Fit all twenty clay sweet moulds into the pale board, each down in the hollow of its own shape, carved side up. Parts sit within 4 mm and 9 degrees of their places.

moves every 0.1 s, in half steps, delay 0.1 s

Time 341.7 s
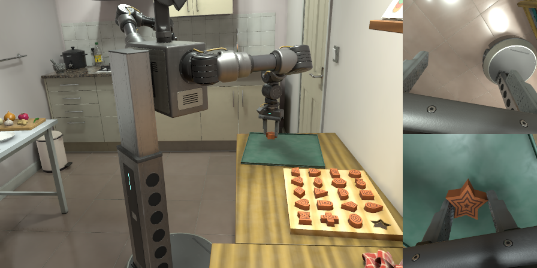C520 R578651635500600501418499557047e593554583 L450594758500600500558500419110e395504736

R532500396500504500500e516488397
R533500394500504500500
R530498396500504500500
R531498394498504500500
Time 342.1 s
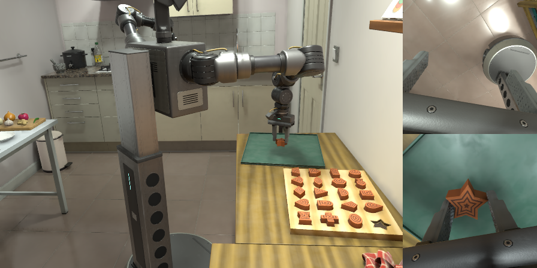C520 R585651612500600500419500559047e597552560 L450594758500600500558500419110e395504736

R533500394498504500500
R533500394500504500500
R531500394500504500500e476496392
R531500394500504500500e470494401
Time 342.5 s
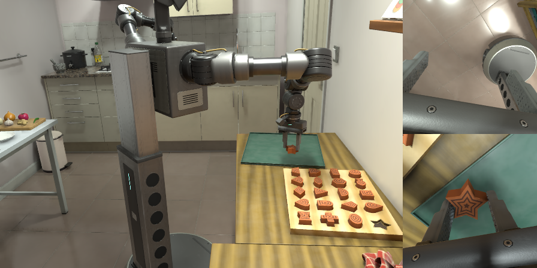C520 R591651589500600500421500561047e594552536 L450594758500600500558500419110e395504736

R533500394500504500500
R533500394500504500500
R531500394498504500500
R531498394498504500500
